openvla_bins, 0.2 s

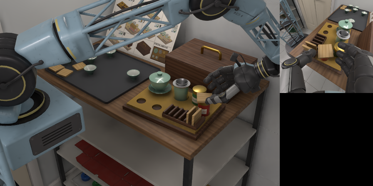R 261 -2 1279, -77 39 51, 25 -55 80, 67, tips 0 -47 176, 30 44 178, 0 44 178, -30 44 178. Base. Camera 838, -3 -83 -56

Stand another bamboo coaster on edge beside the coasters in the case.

129 134 132 126 128 128 112 128 128 128 128 128 128 128 128 128 128 128 128 128 128 128
